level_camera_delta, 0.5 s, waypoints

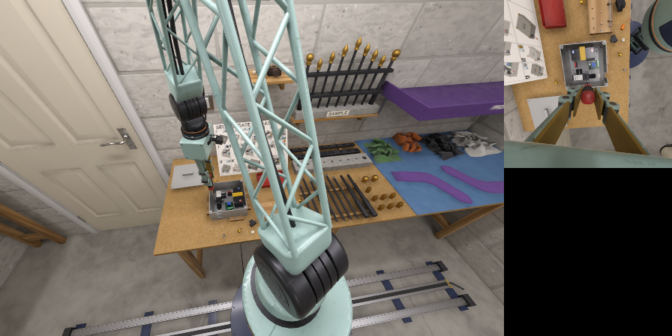R -188 604 506, 0 100 0, -7 0 -100, 32. Base. Head -51 47. Camera 1653, 0 73 68, 100 0 0

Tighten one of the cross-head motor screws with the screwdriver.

R500503500500593500468 B500500500
